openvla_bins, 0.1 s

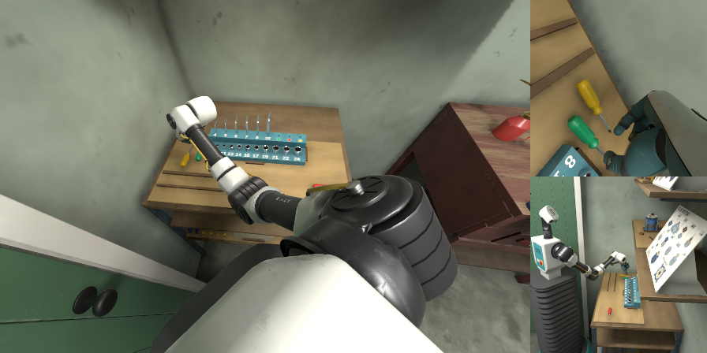R -276 -140 774, 9 18 98, -99 8 8, 12, tips 15 28 124, 15 66 125, 7 44 74, -10 40 66, -21 40 59. Base. Head -43 55. Camera 658, 0 -57 -82

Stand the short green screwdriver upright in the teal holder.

125 131 134 126 131 129 33 128 128 128 128 128 128 128 128 128 128 128 128 128 128 128 128 128 128 128 128
